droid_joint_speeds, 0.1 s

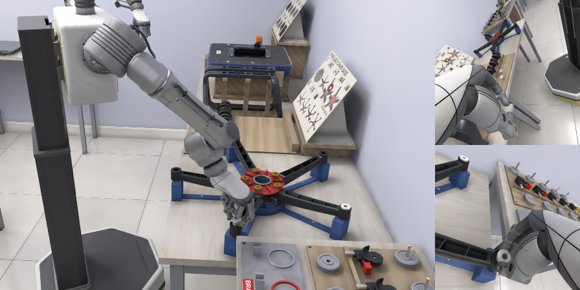R joints 73 119 -118 111 -136 33 -84, 321 -669 907, 1 4 -100, 59 -81 -3, 18, tips 16 32 134, 26 67 135, 7 66 134, -11 47 60. L joints 79 119 -90 103 145 -77 -90, 365 578 1093, 0 0 -100, -17 99 0, 4, tips 17 -36 122, 19 -66 124, 7 -47 80, -11 -43 71. Torso joints 763. Base. Camera -117 -1516 1620, 36 81 -46, 92 -38 4

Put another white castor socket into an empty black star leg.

[0.00, -0.06, -0.02, 0.02, -0.11, 0.08, 0.12, 0.97, 0.000, 0.000, 0.000, 0.000, 0.000, 0.000, 0.000, 0.000, 0.000, 0.000, 0.000, 0.000, 0.00, 0.00, 0.00, 0.00, 0.00, 0.00, 0.00, 0.96, 0.000, 0.000, 0.000, 0.000, 0.000, 0.000, 0.000, 0.000, 0.000, 0.000, 0.000, 0.000, 0.000, 0.000, 0.000, 0.00]
